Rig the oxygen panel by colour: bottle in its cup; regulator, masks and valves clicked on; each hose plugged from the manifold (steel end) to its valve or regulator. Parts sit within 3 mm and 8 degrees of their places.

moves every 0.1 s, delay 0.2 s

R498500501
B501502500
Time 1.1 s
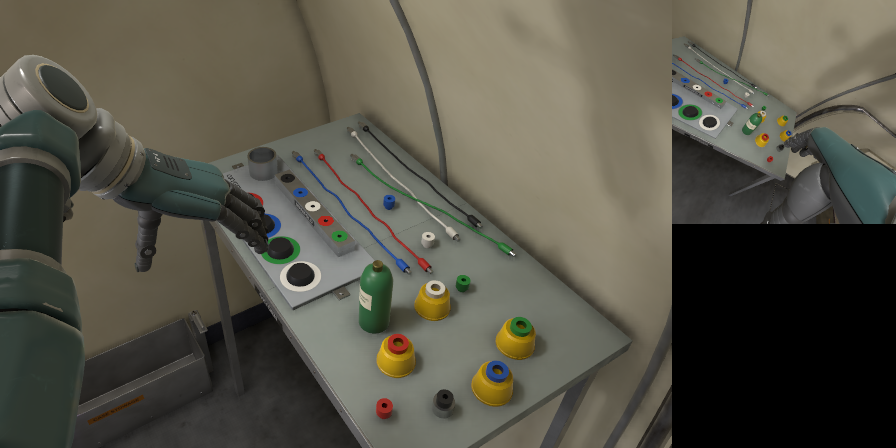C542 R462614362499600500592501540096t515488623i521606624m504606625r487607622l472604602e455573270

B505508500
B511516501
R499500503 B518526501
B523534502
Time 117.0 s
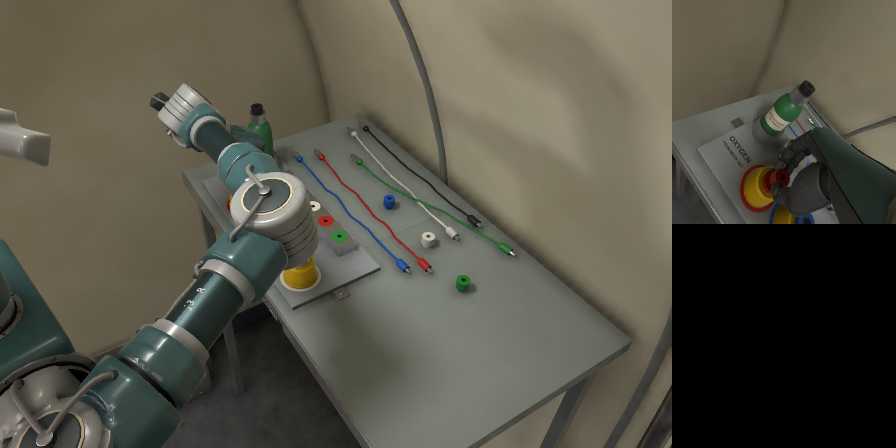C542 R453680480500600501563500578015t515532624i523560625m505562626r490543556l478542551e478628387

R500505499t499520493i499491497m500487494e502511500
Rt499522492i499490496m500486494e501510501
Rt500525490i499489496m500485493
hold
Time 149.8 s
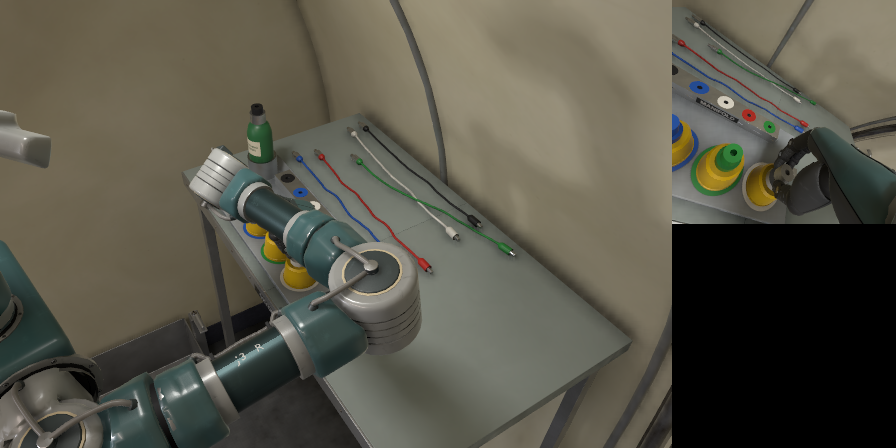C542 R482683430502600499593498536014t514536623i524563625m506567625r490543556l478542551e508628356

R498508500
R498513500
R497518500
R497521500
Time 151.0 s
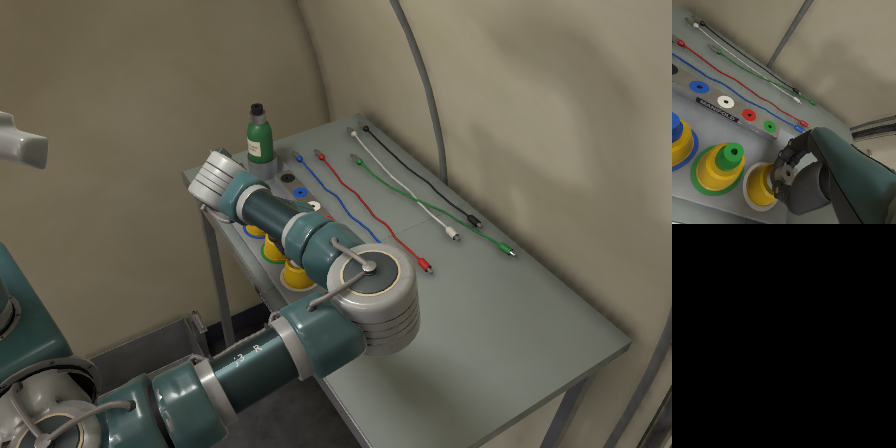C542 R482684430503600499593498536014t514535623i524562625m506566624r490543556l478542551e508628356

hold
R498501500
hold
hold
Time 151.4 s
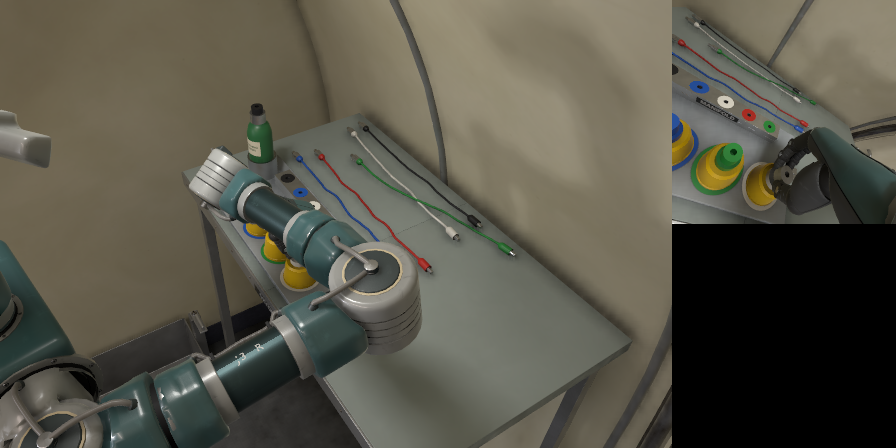C542 R482683429502600499593498536014t515536623i524562625m506566625r490543556l478542551e508628356

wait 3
Rt501513496i499494498m500493497
Rt499500500i500499500m500499500
Rt500499500i500501500m500501500
Rt500499500i500502500m500502500
Rt500499500i500502500m500502500
Rt500498500i500503500m500503500
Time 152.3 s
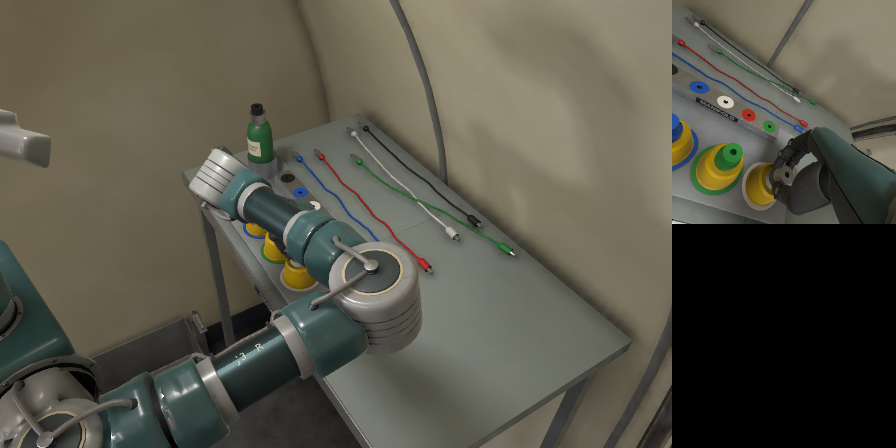C542 R482683429502600499593498536017t514533624i525563625m506567625r490543556l478542551e508628356

hold
Rm500502500
Rt501497500m501500500r500499501l500499501
R499499500t501496500i499500500m500498500r500500503l500500503
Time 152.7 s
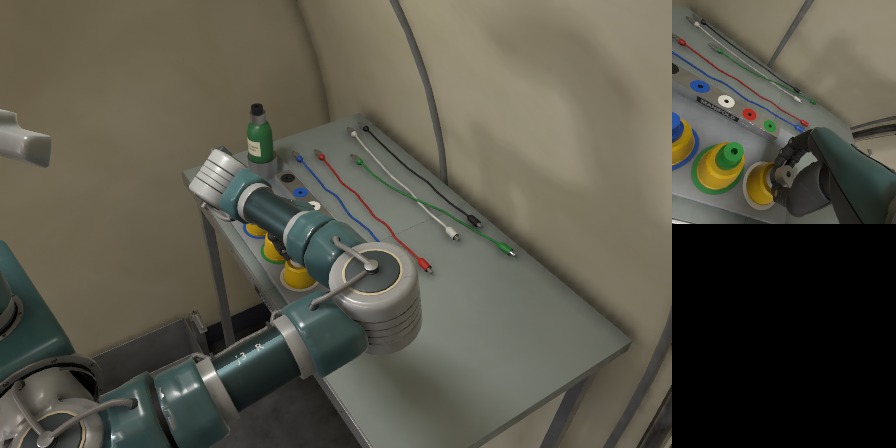C542 R482683429502600499593499536022t514531624i525566625m506570625r490543556l478542551e508628356

R500491500m500497500r500499504l500499504
R501479500r500497504
R501477500t500499500r500497504l501497504e498482496
R500486499i500501500r500498504l501498503
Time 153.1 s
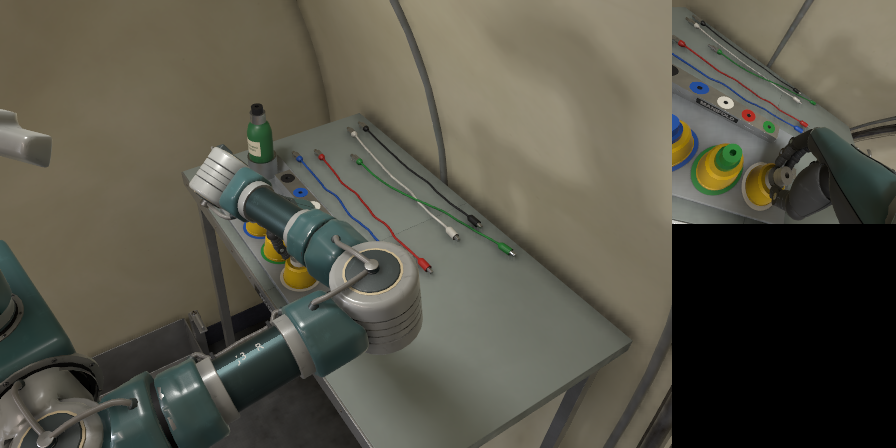C542 R482681429502600499593499536025t515528624i524567625m506568625r490542559l478541554e508628355

Rt500499500r500500502l501499503
R499500500r500500502
Rr500500502l501500502
Rr500500502
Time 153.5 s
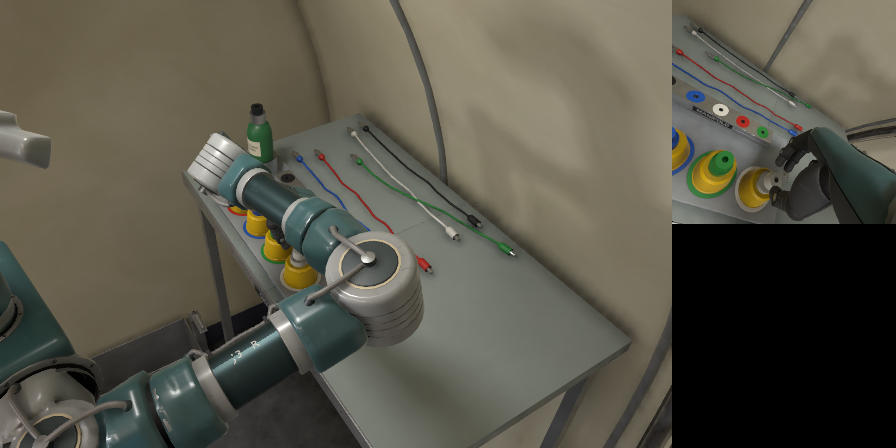C542 R483676429502600499593499536026t515527624i524567625m506568625r490539564l478539558e507623354

Rl500500501
R498501500r500501501
hold
hold
hold
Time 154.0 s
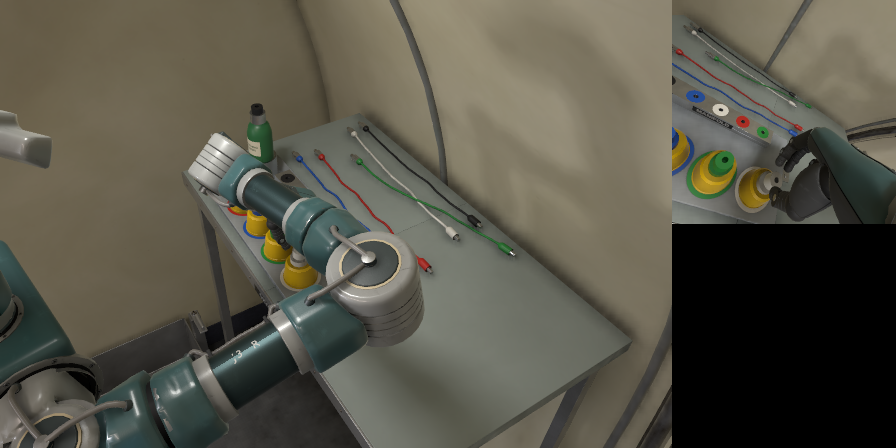C542 R483677429502600499593499536026t515527624i524568625m506568625r490540566l478539559e507623354

R499499500t500503500i500496500m500495500
R499498500
Ri500496500m500495500
Rt500503501i500495500m500495500
R498501500m500495500
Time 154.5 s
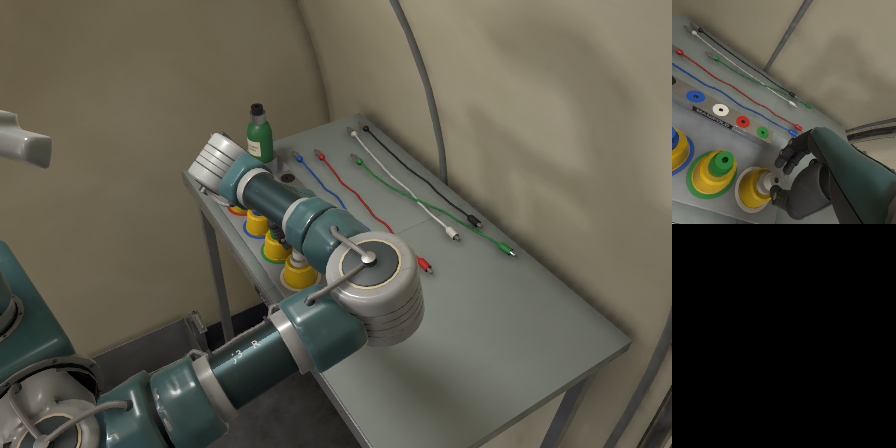C542 R483676429502600499593499536020t515529624i524564625m506563625r490540566l478539559e507623354

R498502500t500503500i500495500m500495500
R498505500t500505500i500495500m500495500
R499508500t500506500i500495500m500495500
R499510500i500495500m500495500
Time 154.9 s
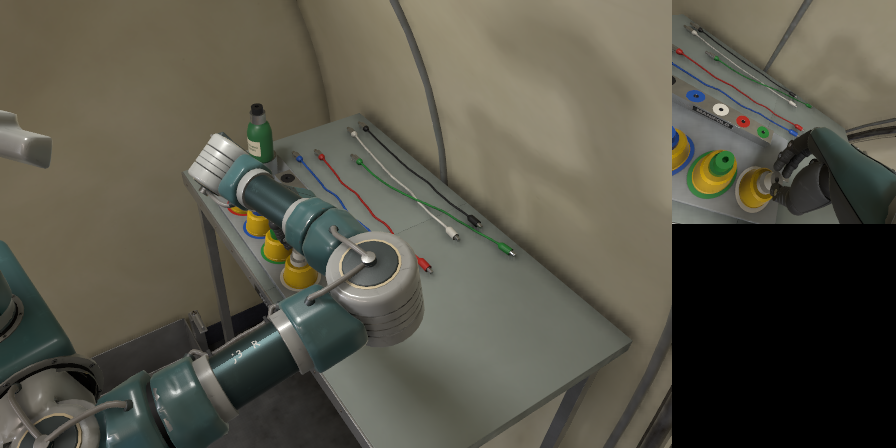C542 R483677429502600499593499536012t515532624i524559625m506558625r490540566l478539559e507623354

R499510500t500505500i500495500m500495500
R498514500t500506500i500495500
R498517500t500507499
Rt501505498i500499499m500502501
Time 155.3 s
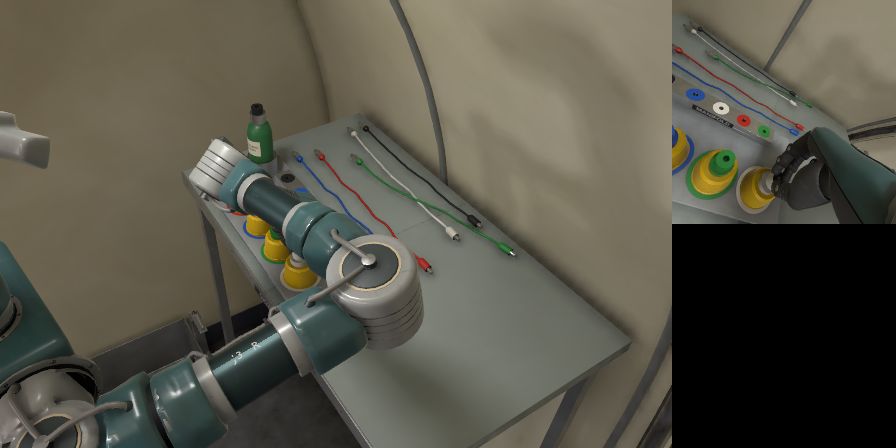C542 R483679429503600500593498536002t515535625i524553626m506550624r490540566l478539559e508624354

R500514499498500500500t502513496i499496498m500499500r500500499l501500499
R500508498t502517494i497491497m500496499r500500497l501500497
R500503498t503521493i497490497m500494498
R500499498r500500497
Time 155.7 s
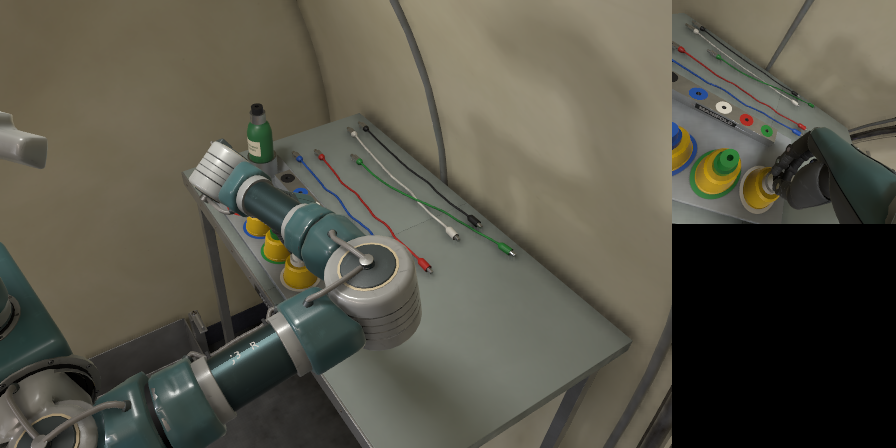C542 R483680430502600499593498536000t514538624i525552625m506548623r490540566l479539559e508625355

R500496498i497490496r500500497l501500497
R500496498
R500496498r500500497
Rr500500497l500500498
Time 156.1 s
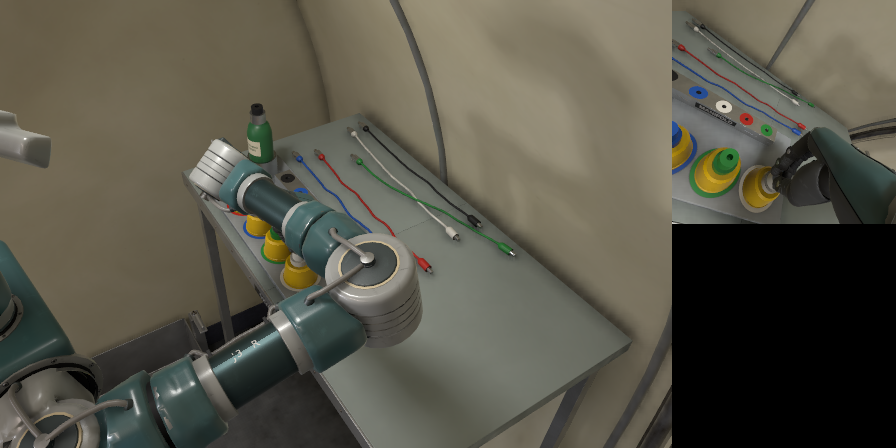C542 R483679430502600498593499536000t515540625i525552626m507547623r490540562l479539555e507624355

Rl500500498
Rr500501497l500501498
R500495499
R500491499
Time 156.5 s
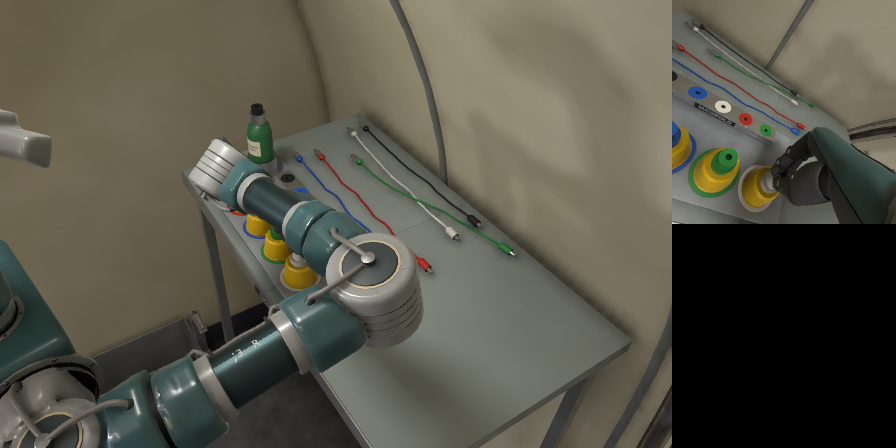C542 R483679430502600498593499536000t515540625i525553626m507547623r490540559l479539553e507624355

R499489499t500513495i498492497m499496498r500501499l500501499
R499489500t501514494i498493497r499502499
R498492500
Rt501516494i497493497m499494498l500501500
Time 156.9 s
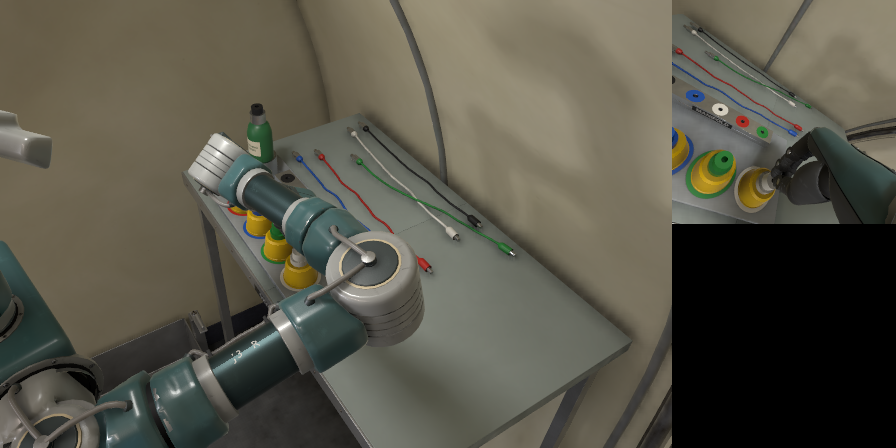C542 R483676429502600498593498536000t516542624i524550625m507548624r490541557l479541552e507622354

hold
Rt501516494i498492497m499494497
Rt500510496i499495498m499497498r500501499l500501499
Rt500502499i500499500m499501500l500500499
Rm499502501r500500502l501499502
Ri500499499m499501500r500499504l501498503
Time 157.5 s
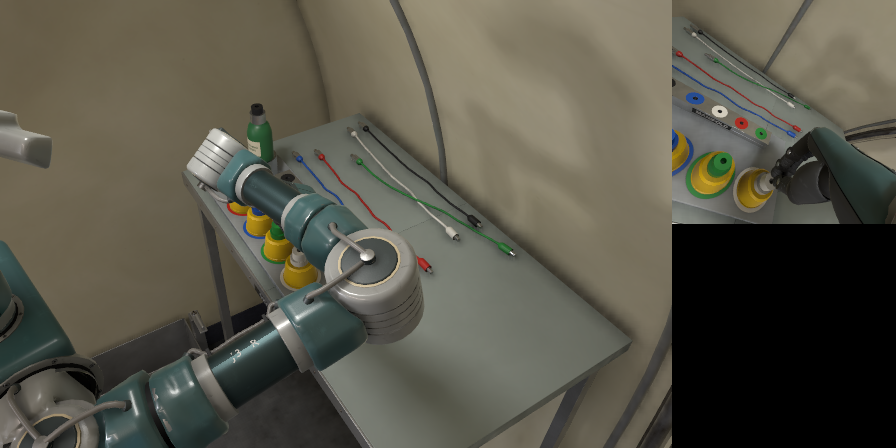C542 R483674429502600498593499536000t516542624i524550625m507548624r490542556l478542551e507621354

Rr500499502l500499501
Rt500498500i501507501m499497497r500500502l501500502
Rt499482503i501522504m499490485r500500502l501500502
Rt499460502i498540503m499489466r500499504l500500502
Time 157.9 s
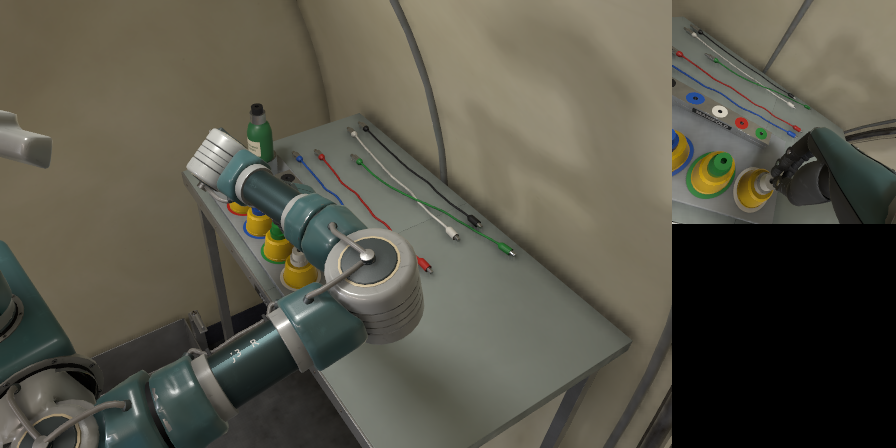C542 R483675429502600498593499536000t516541624i524551625m506550624r490542559l478541553e507621354

Rt499455499i494544498m501496458r500499504l500500502
Rt501466497i492533495m501503467r500499504
Rt501481497i494519495r500499503l500500502
Rt500490498i495508497r500500502
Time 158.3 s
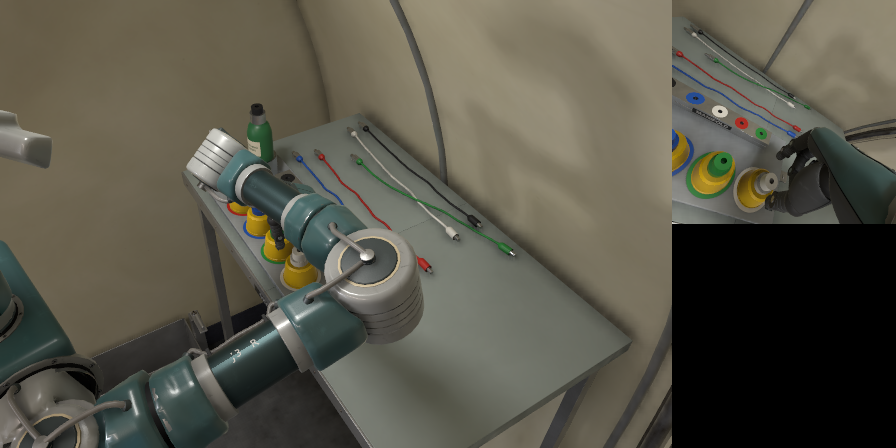C542 R483675429502600498593499536039t515509627i523587629m505538591r490541562l478541555e507621354

Rm500501498r500500502l500500502
Rr500500501
hold
Rl500499501
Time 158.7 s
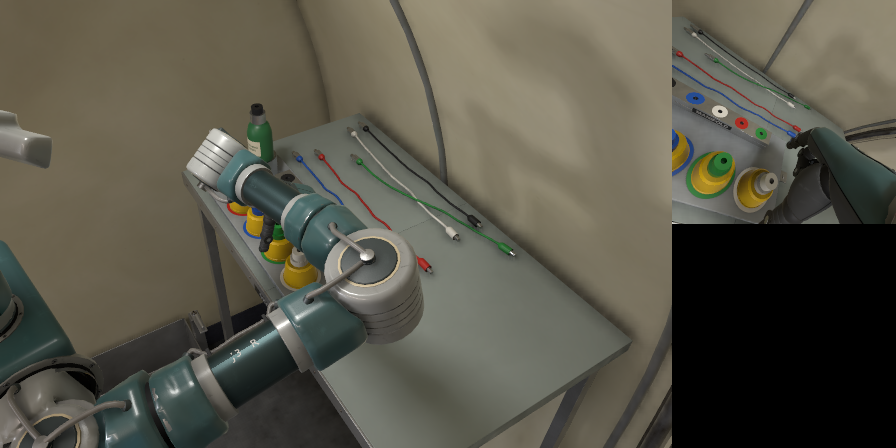C542 R483675429502600498593499536070t515489623i516606624m506543575r490541565l478541557e507621354

hold
B505505500
B514514501
R499500502l501500501 B525525502
B534535503
B541542504
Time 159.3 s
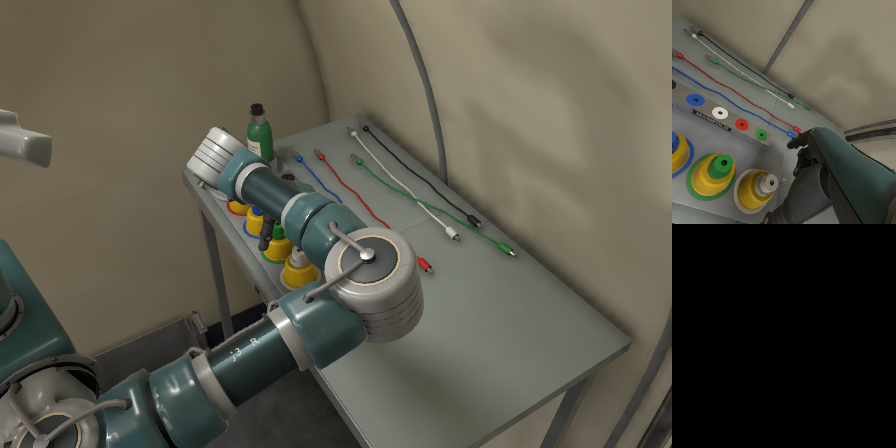C542 R483674431502600499593498536072t515488623i515606623m506543574r490540566l478540559e507621357

Rl500499500 B545546504
B546548504
R499499498 B545546503
B541542502
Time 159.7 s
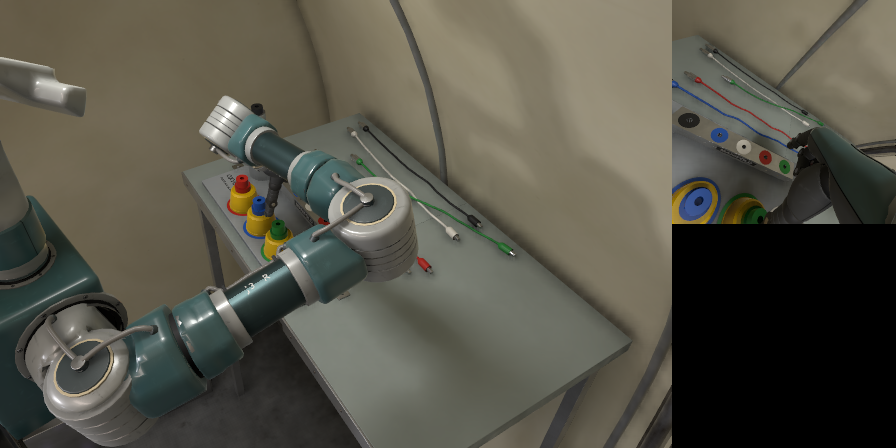C542 R483675455502600498593499537072t515488623i515606623m506543574r490540566l479540559e508622380

B535536502
B527528502
B518518502
B508507501
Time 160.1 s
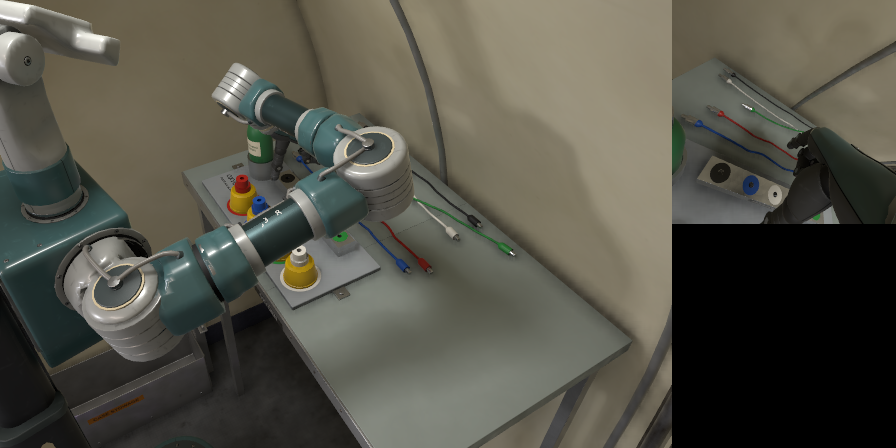C542 R484675480502600498593499538072t515488623i515606623m506543574r490540566l478539559e510621405

hold
hold
hold
hold
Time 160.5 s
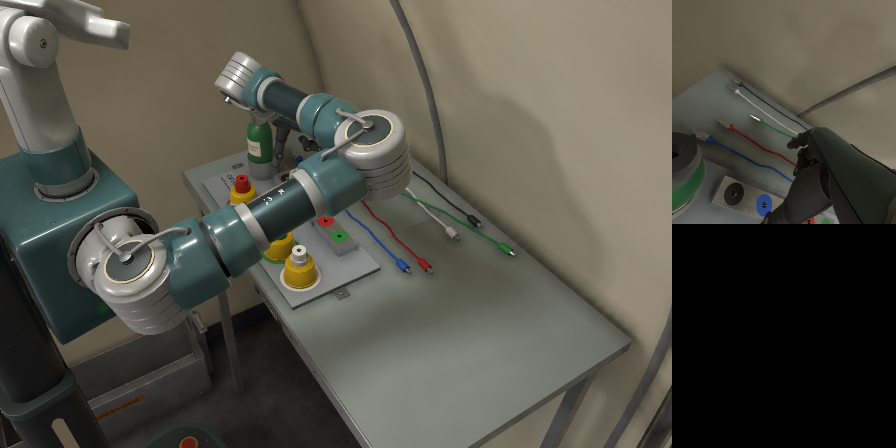C542 R484675487502600498592498538072t515488623i515606623m506543574r490540566l478539559e510621412

hold
hold
hold
hold
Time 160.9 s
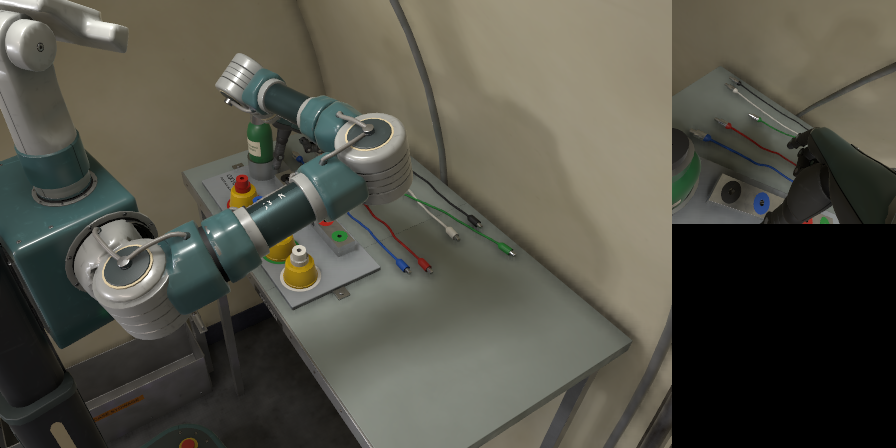C542 R484675486502600498592499538072t515488623i515606623m506543574r490540566l478539559e510621412

hold
hold
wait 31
R498502504503499502500t500502501i500492502
R497504508507499504500t500507501i500486502
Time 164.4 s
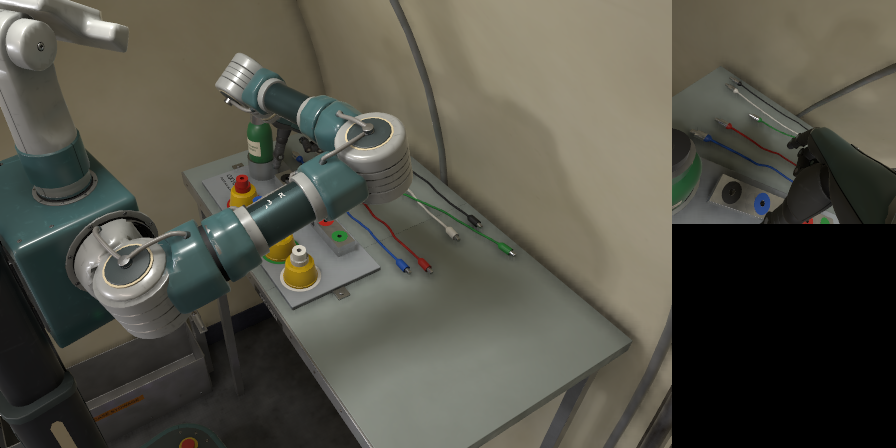C542 R484675487502600498592499538072t515488623i515606623m506543574r490540566l478539559e510621412

R497506513511498506500t500512501i500483501
R496507516514497507500t500514501i500487500
R496509518516497509500i500488500
R496509519517497509500t500505499i500487500
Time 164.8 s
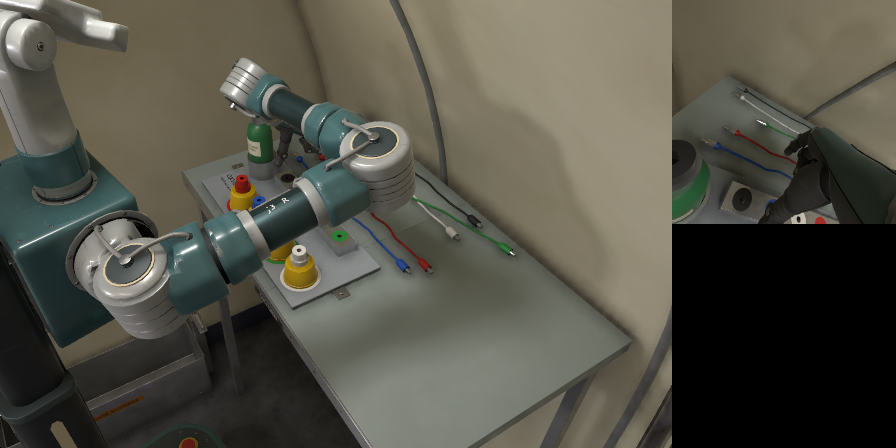C542 R483676491496600509592500540056t515495624i515590625m506543574r490540566l478539559e512624410

R496510520517496509500t500502498i500487500
R496510520517496509500t500507499i500488500
R496510520517497509500t500511500i500490500
R496510519518497509500t500511500i500495500
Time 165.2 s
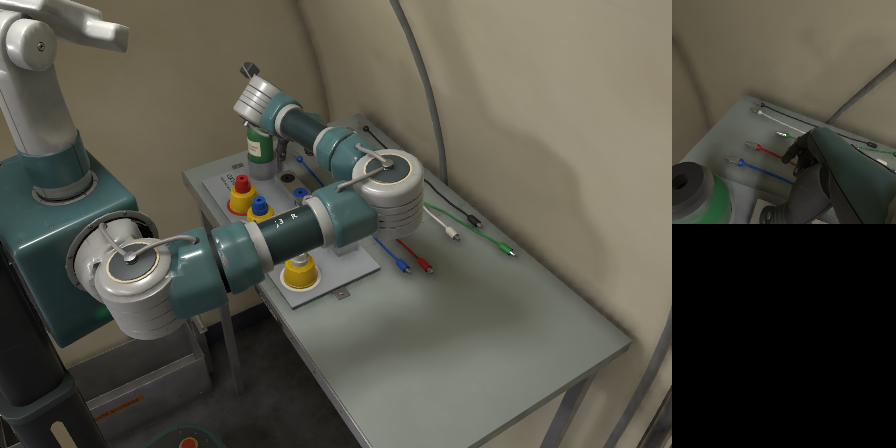C542 R482680499484594531590501544040t515505624i515575625m506543574r490540566l478539559e515632406

R496510519518497509500t500511500i500496500
R496510519517497509500t500510500
R496511518515497509500t500511500
R496513516513497507500t500503499i500494499m500500499
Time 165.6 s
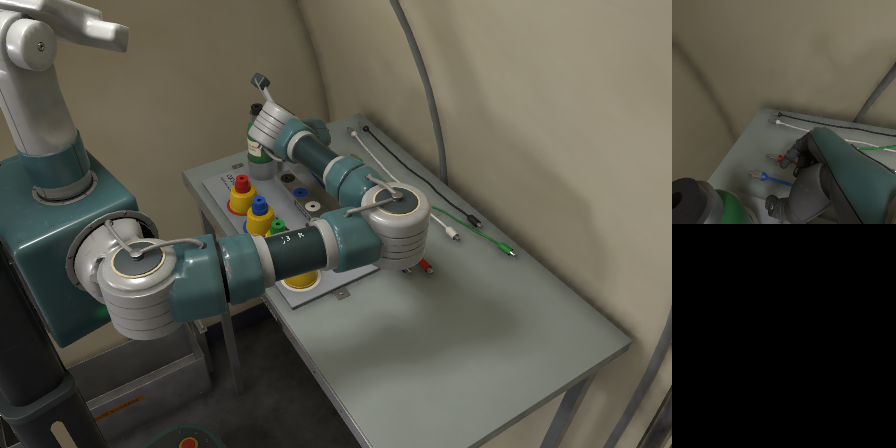C542 R481684508471581551588500548023t515518624i515568625m506543574r490540566l478539559e517643402

R496516514509498504500t500501500i500499500m500501500
R496517512t500501500i500499500
R497512508t500508499i500495499m500500499r500500499l501501499
Rt500501500i500501500m500500501r500499500l501500500
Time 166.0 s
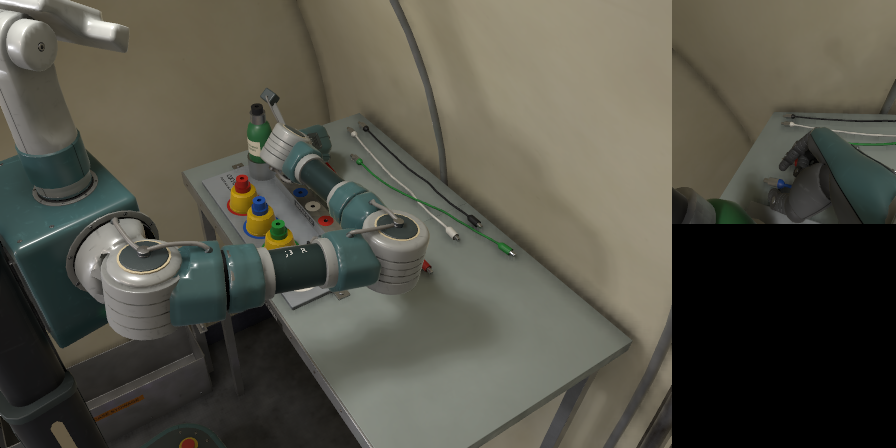C542 R480690515463569562586500551016t515523624i516565625m506543574r490540566l478539559e517654400

Rt500501500r500500501
Rm500500501r500500501l500500501
hold
R499504503i499501500
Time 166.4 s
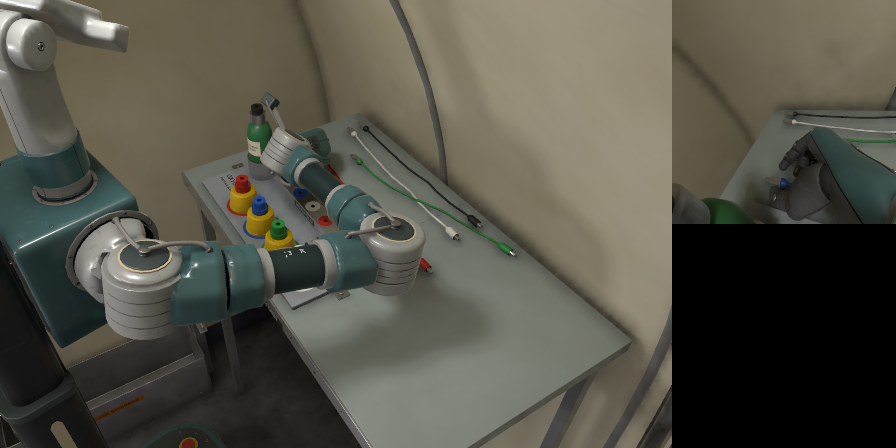C542 R479692516463569562586499551013t515527624i516566625m506544575r490540566l479539559e516657402

R498511508499500501500
R498516509
R498516507
R499512503500501500500
hold
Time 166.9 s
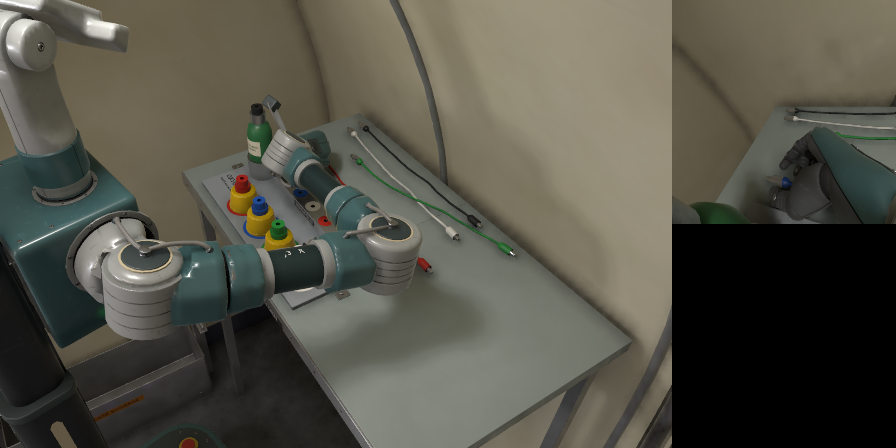C542 R479695519463570561586501551014t515527624i515567625m506544575r490540567l479539560e515659404

hold
hold
hold
R499501501500500499500
R499502501
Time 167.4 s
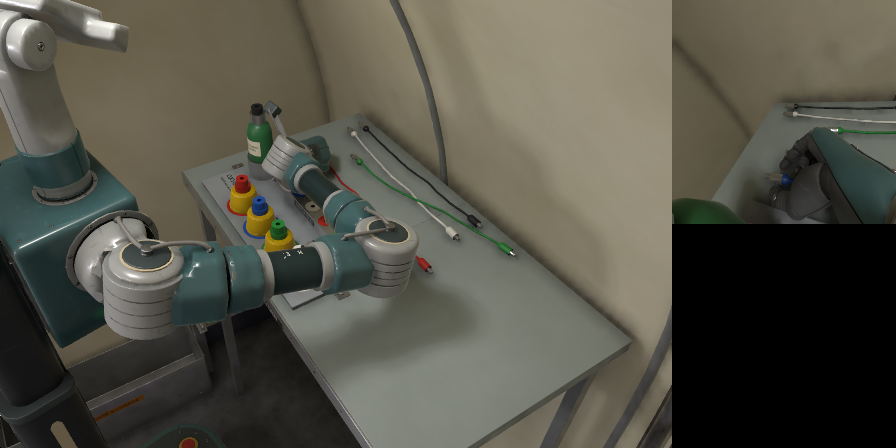C542 R479699519463570562586501551014t515527624i515567625m506544575r490540567l479539560e514661404

R498502500501500499500
hold
hold
hold
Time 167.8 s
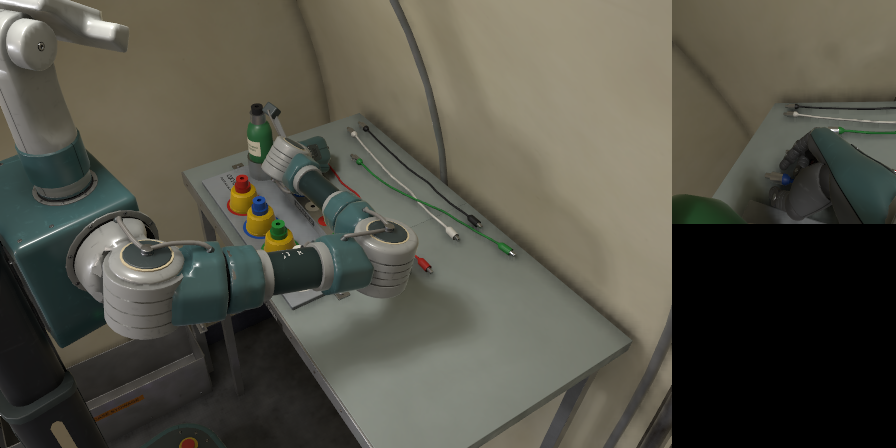C542 R479699520464569562586500551014t515527624i515567625m506544575r490540567l479539560e514661404

R499501500499500500500
R499502500
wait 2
R499503501t499505500i500496500
R500504502
R499505502i500496500
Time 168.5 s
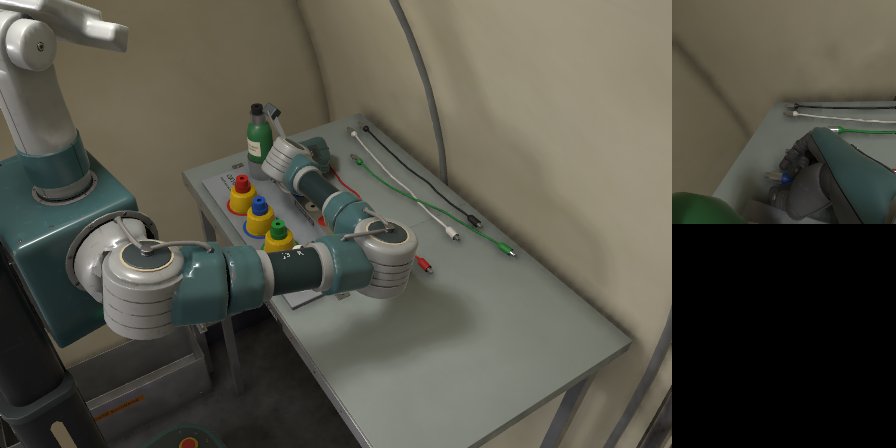C542 R479699519464570562586500551014t516527624i515567625m506544575r490540567l479539560e514661404

Rt499504500i500496500
Rt498504500i500496500
R498504500t498504500i500495500
Rt498505500i500495500
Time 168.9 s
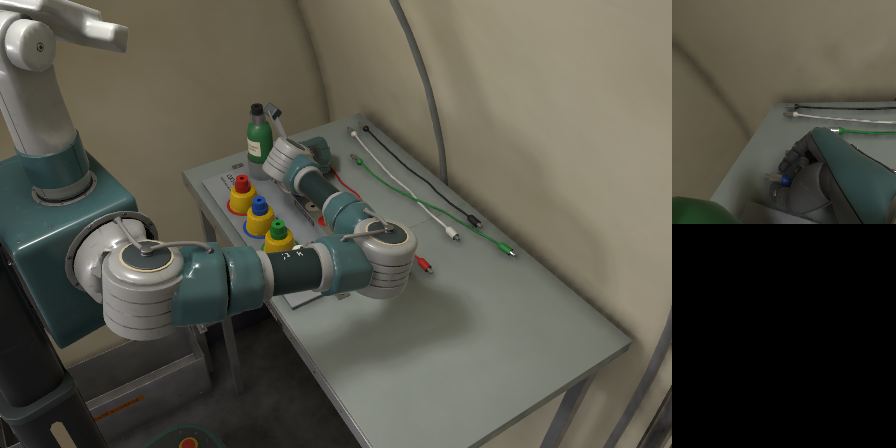C542 R480700520464569562586500551008t516531624i516563625m506543574r490540567l479539560e514662404

Rt498501500i500494500
R498501500t499507498i501493498r500500499
R498497500t500518493i503482493m500500497r500500497l500500498
R498492500t502529487i505473486
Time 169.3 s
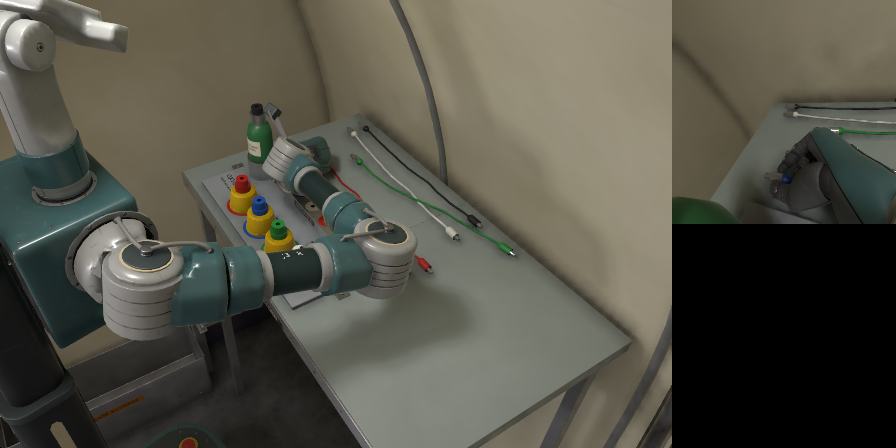C542 R480699520464569562586499551004t517533625i516560626m506543574r490540567l479539560e514661404

R498486500500499500500i505474487m500500497r500500497l501500497
R499482500t502518493i503483493m500500497r500500497l501501497
R499482500t502513496i502488496m500500497r500500497
R498488500i502488495m500500497r500500497l500500498
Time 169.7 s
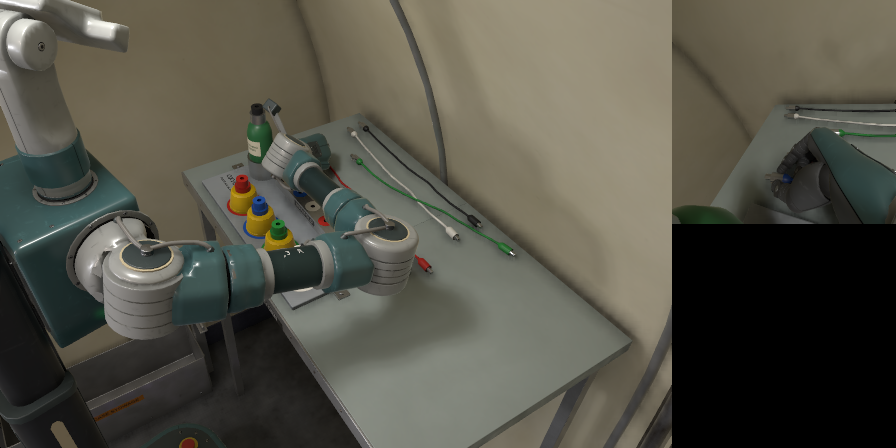C542 R479697520463570562586500551000t515536624i516558625m506544572r490540564l479539558e514660405

Rm500500497r500500497l500500498
Rm500500497l500500498
R499500500t503513495m500500497r500501497l500501498
hold
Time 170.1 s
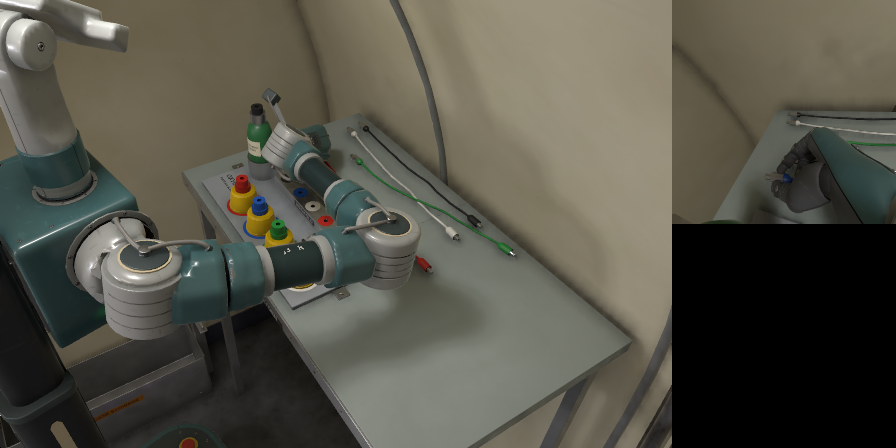C542 R479692520463570562586500551001t515535624i517558625m506544568r490540560l479540555e515657405

Rm500500497l500501498
hold
Ri501488496m500501498r500501499
hold
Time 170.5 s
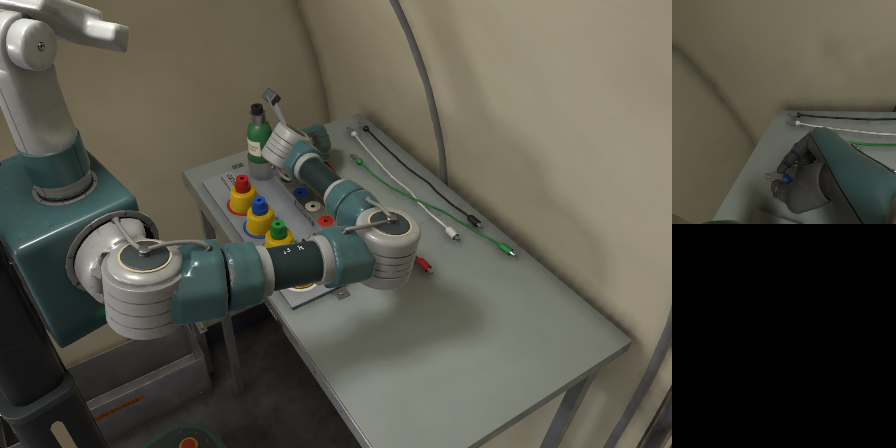C542 R479692520463570562586500551001t516535624i517558625m506544565r490541558l478541552e515657405

Rm500501499l501498502
Rt502513496
Ri502487495
Rl501498502
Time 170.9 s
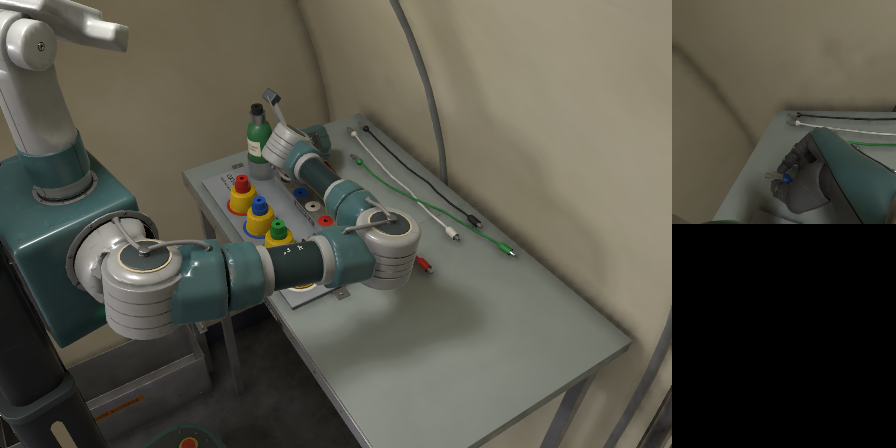C542 R480692520463570562586500551002t517535624i516559625m506545563r490542557l478541552e515657405

hold
Rt501513496
hold
hold
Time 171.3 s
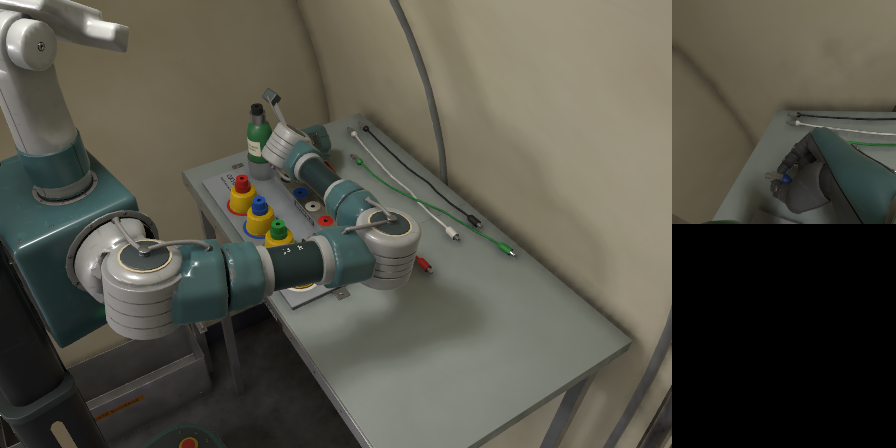C542 R480692520463570562586500551002t517535624i516558625m506545563r490542557l479538554e515657405

hold
hold
R499498497498498497500
R499496493496495493500
R499493489494491489500
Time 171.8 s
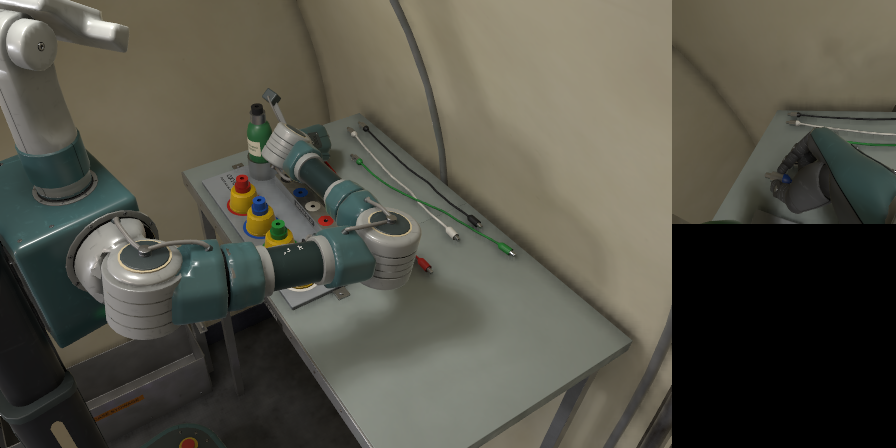C542 R480692520463570562586500551002t517535624i516558625m506545563r490542557l479538554e515657405

R500492486493489487500
R500490484493487486500e506471492
R499491483492487486500e504470494
R499491484492487485500
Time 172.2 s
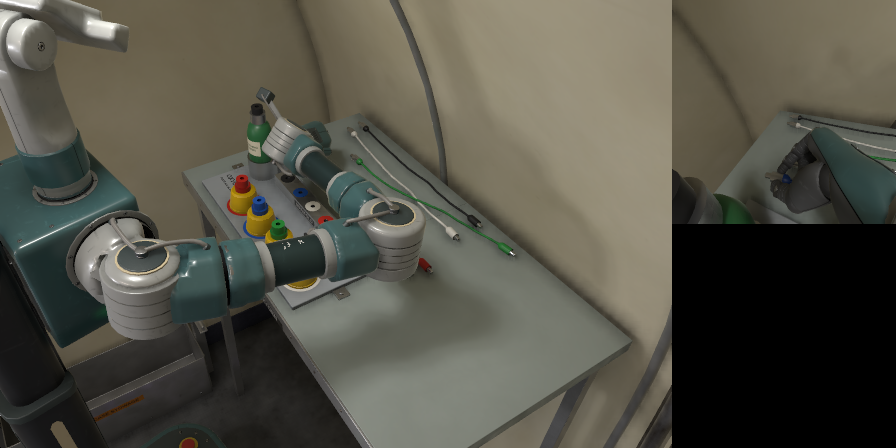C542 R480690516467578552580494560002t517535624i516558625m506545563r490542557l479538554e516650403

R499492484492487485500
R499493484492487485500
R498493483491487485500
R499494483491488485500
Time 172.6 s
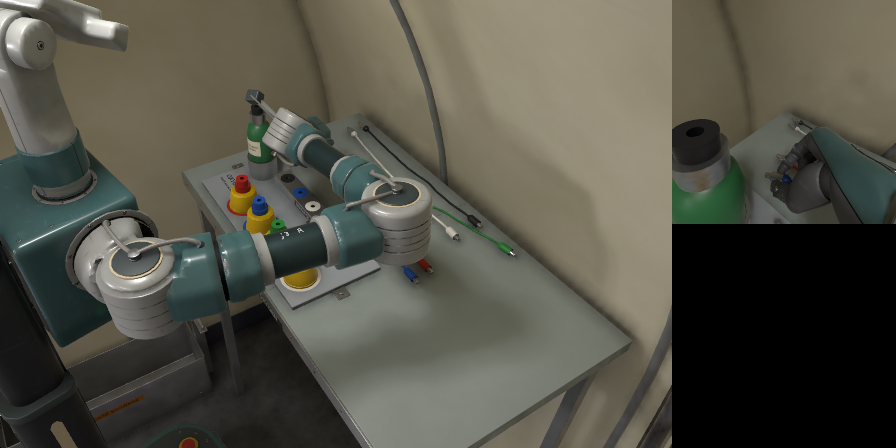C542 R481687509475589538565486575002t517535624i516558625m506545563r490542557l479538554e518639400

R499495483492488485500
R499495483492487486500
R498495483492487486500
R498494483492487485500
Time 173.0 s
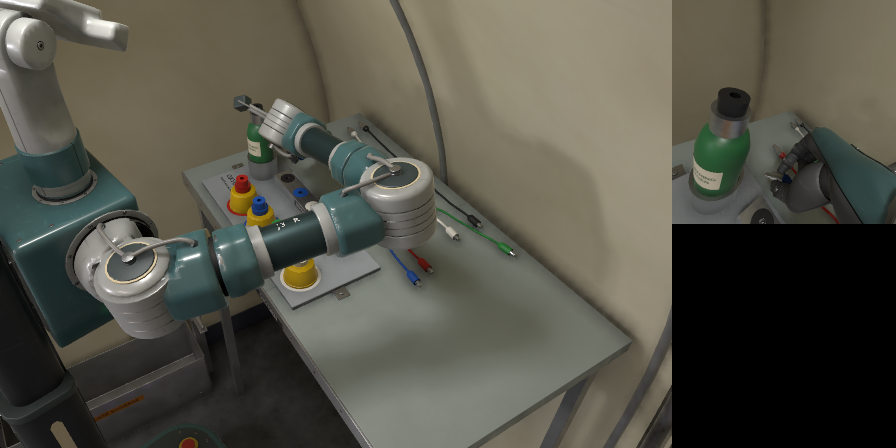C542 R481685501489596524548484586002t517535624i516558625m506545563r490542557l479538554e518629398

R498495483492487485500
R499495483492487485500
R499495483492488485500
R498495482491488485500
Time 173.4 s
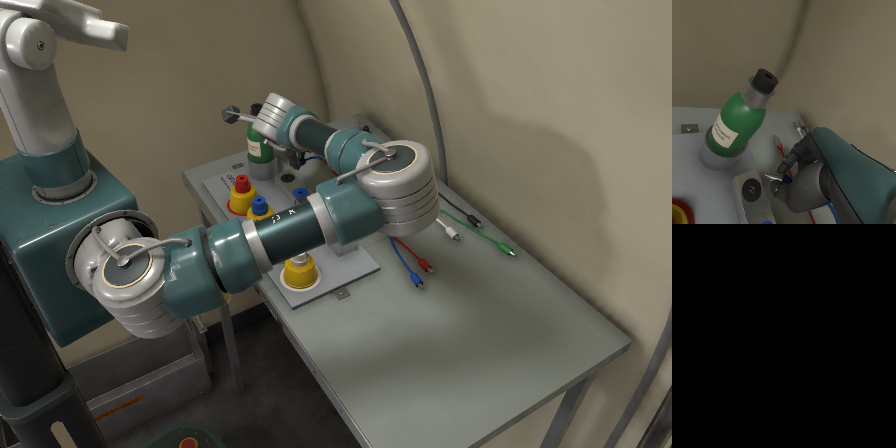C542 R481683494505599512528487595002t517535624i516558625m506545563r490542557l479538554e517621396

R497495483491488486500
R498496483492488487500
R498499485493489488500
R498506487496493491500e498494498
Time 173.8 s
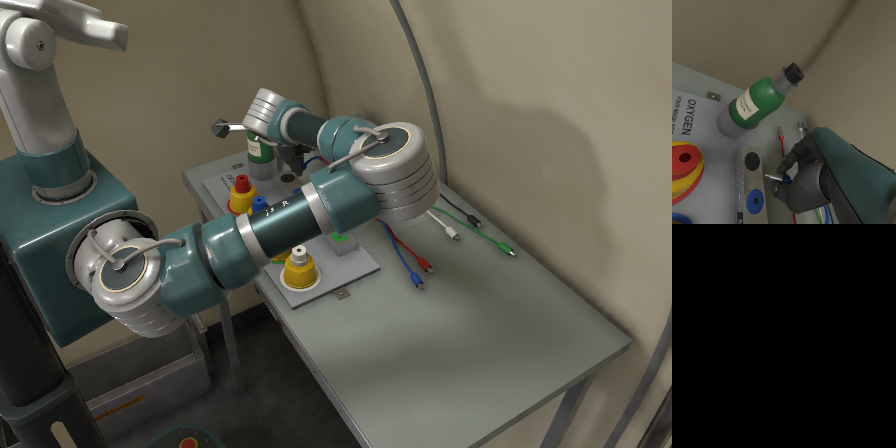C542 R482681487523597503510495599002t517535624i516558625m506545563r490542557l479538554e515614395

R497512491498496495500e499500501
R498510495
hold
hold
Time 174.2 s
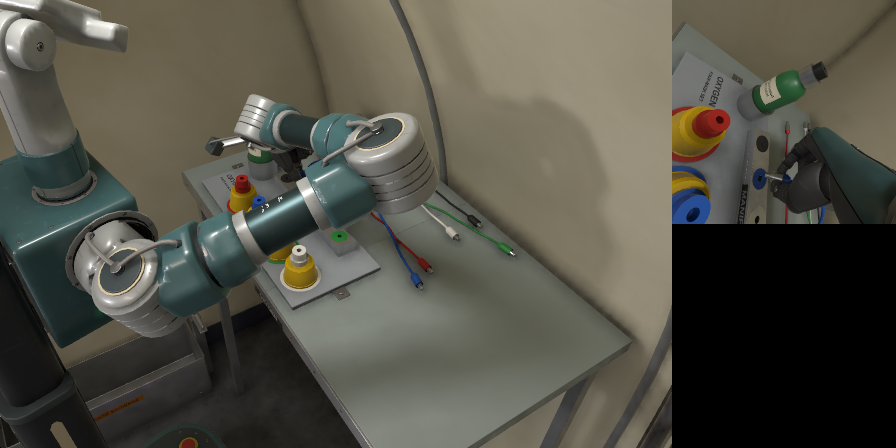C542 R482682481535594500498501600002t517535624i516558625m506545563r490542557l479538554e514611394

hold
R499502499499500500500
R500504499498500499500
R501505500
R501504501
